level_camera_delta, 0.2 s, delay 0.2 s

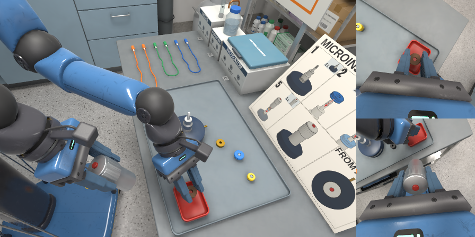R -120 396 174, 51 86 2, 3 0 -100, 46. L 52 491 173, 38 81 -44, -76 0 -65, 27. Camera 564, 3 79 62, 100 -4 0

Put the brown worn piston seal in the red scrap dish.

R500499500500500500490 L499512497499500500473
